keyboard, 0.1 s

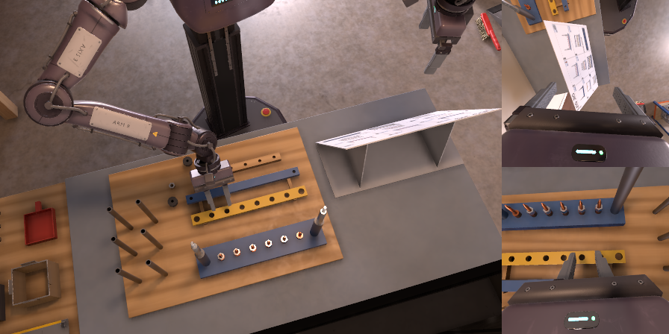R -124 1128 363, 18 82 -54, -95 0 -31, 36. L 356 741 589, 0 100 0, 6 0 100, 110. Base. Camera 1216, -3 92 39, 100 3 0

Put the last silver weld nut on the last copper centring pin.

R> a20 f2 w11 q2
